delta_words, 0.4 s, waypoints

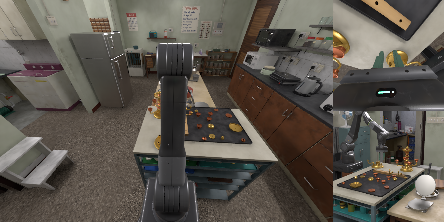R 70 551 598, -10 99 -6, 51 0 -86, 28. Base. Camera 679, 0 61 79, 100 0 0

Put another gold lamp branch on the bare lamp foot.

R right 84 down 15 away 118 cw 24 B500500500
